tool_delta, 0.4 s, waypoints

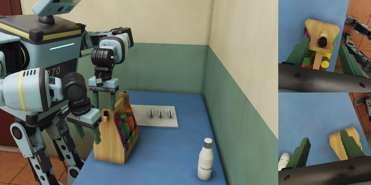R -166 445 735, 12 97 22, -88 0 48, 60. L -138 414 929, 0 100 -1, -96 0 27, 60. Base. Camera 697, 0 35 94, 100 -1 0

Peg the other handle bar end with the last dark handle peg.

R500500500 L497535419500500500500 B500500500
